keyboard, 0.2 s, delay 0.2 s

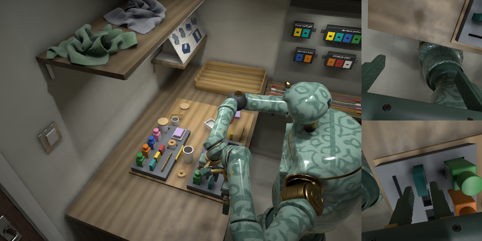R 107 963 694, 0 100 0, -93 0 36, 26. L 148 828 512, 0 100 0, 37 0 93, 110. Base. Camera 1058, -2 67 74, 100 3 0

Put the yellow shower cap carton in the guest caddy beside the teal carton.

R> d19 r4 w44 q2 z3
